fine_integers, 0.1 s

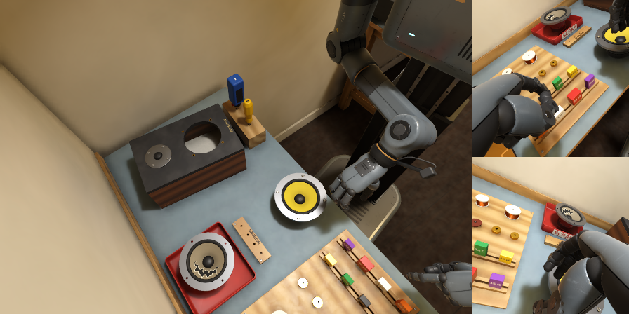R 344 34 173, 10 17 -98, 90 -44 1, 42, tips 17 18 124, 26 76 125, 6 76 125, -15 76 121. L 365 273 176, -26 -16 -95, -85 50 15, 0, tips 35 -77 95, 30 -110 121, 6 -40 64, -13 -38 59. Base. Camera 711 44 928, -29 -39 -87, -69 71 -9
34448,3363,17282,-25767,-16049,-2665,4165,1665,1782,12366,2619,7598,12466,560,7595,12456,-1521,7627,12102,36455,27340,17588,14312,-24424,42,0,3543,-7708,9451,2953,-11006,12060,560,-4022,6448,-1303,-3763,5912,0,0,0

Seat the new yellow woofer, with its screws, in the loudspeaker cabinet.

34514,3272,17259,-25759,-16043,-2664,4171,1671,1849,12368,2591,7606,12463,560,7635,12452,-1495,7639,12101,36520,27257,17595,14312,-24423,18,0,3539,-7757,9416,2958,-11082,12058,560,-4024,6438,-1284,-3767,5903,-1,0,-715
